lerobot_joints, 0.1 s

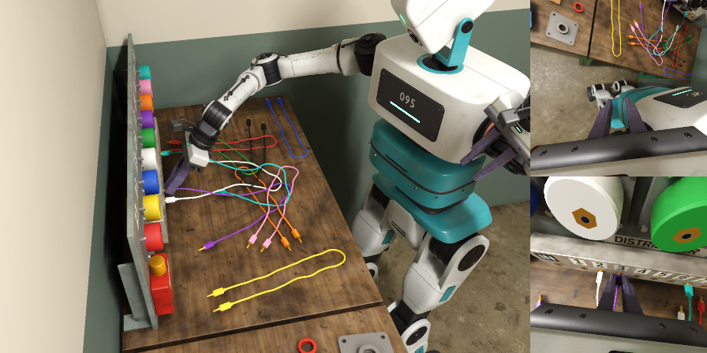R joints 64 47 -66 90 44 -76 58, 639 -325 69, 54 -16 -83, -29 -96 0, 14. L joints 136 86 -71 138 154 -101 77, 164 221 340, 3 -41 -91, 4 -91 41, 28. Torso joints 383. Base. Camera 896 658 953, -37 -66 -65, -87 49 0
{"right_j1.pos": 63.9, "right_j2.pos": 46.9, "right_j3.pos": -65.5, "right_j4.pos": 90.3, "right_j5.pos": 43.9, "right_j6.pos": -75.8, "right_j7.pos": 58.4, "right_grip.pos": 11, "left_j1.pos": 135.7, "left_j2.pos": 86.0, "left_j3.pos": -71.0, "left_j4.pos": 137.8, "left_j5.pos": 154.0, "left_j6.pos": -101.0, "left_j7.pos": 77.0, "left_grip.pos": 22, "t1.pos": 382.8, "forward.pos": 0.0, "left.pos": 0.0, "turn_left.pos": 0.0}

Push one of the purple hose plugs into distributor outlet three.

{"right_j1.pos": 63.7, "right_j2.pos": 47.2, "right_j3.pos": -65.5, "right_j4.pos": 91.2, "right_j5.pos": 43.2, "right_j6.pos": -75.8, "right_j7.pos": 59.1, "right_grip.pos": 22, "left_j1.pos": 135.7, "left_j2.pos": 86.1, "left_j3.pos": -70.9, "left_j4.pos": 137.9, "left_j5.pos": 154.1, "left_j6.pos": -101.0, "left_j7.pos": 77.0, "left_grip.pos": 22, "t1.pos": 383.0, "forward.pos": -0.1, "left.pos": 0.0, "turn_left.pos": 0.0}
